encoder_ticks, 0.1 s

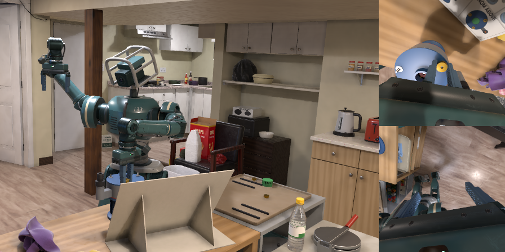R joints 0 134 40 98 -36 111 -144, 297 -292 467, 0 0 -100, 0 -100 0, 110. L joints 92 20 -82 48 -95 98 92, 622 192 175, 1 -1 -100, 90 -43 1, 24. Torso joints 411. Base. Camera 1947 684 652, -97 -19 -18, -20 98 5
2043,3575,2507,3159,1636,3313,405,110,3099,2271,1120,2588,973,3160,3099,24,411,0,0,2048

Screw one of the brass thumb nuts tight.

2043,3575,2507,3159,1636,3313,405,110,3099,2272,1118,2592,974,3158,2980,14,411,0,0,2048
